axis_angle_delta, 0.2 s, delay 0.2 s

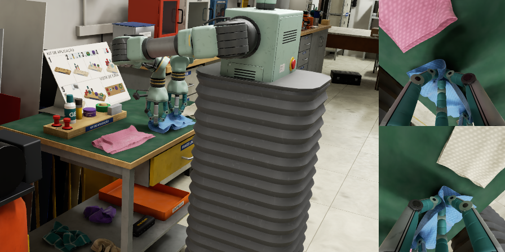R 444 -208 831, 0 0 -100, -100 0 0, 2, tips 0 -8 147, 5 6 147, -10 5 144. L 443 -44 831, 0 0 -100, 100 0 0, 4, tips 0 9 147, 6 -5 147, -10 -6 147. Base. Camera -470 1428 1382, 44 -85 -31, -88 -48 6

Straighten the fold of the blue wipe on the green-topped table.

right position: 0.8 0.0 -0.5; rotation: 0.01 -0.98 -0.18 0.1; gripper: 1.3; thumb: 0.0 2.0 -1.2; index: -2.4 -1.7 -2.0; middle: 1.9 -1.1 -1.4
left position: 0.9 0.0 -0.5; rotation: 0.02 -0.97 -0.26 0.1; gripper: 1.6; thumb: 0.0 -2.0 -1.2; index: -2.4 1.6 -2.0; middle: 2.5 1.4 -1.8
base: 0.0 0.0 0.0
